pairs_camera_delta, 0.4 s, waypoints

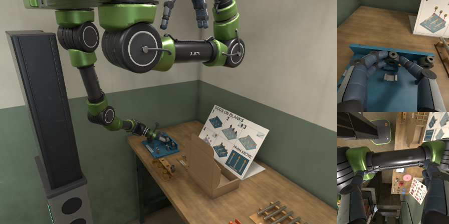R 48 -256 632, 0 92 39, 80 -24 55, 126, tips 0 -75 146, 12 74 147, -12 74 147. L -13 180 1471, 76 30 58, 49 32 -81, 22, tips 0 19 144, 12 -18 145, -12 -21 146. Base. Camera 1642, 0 -92 -39

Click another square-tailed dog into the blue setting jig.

R: position x=+1 y=+0 z=+0 rotation rx=+0.0 ry=+0.0 rz=+0.1 | L: position x=-1 y=+11 z=+2 rotation rx=-0.6 ry=-0.4 rz=+0.5 grip=-15 thumb thumb_x=+0 thumb_y=-25 thumb_z=-12 index index_x=+0 index_y=+18 index_z=-7 middle middle_x=+0 middle_y=+21 middle_z=-8 | base forward=+0 left=+0 turn_left=+0.0
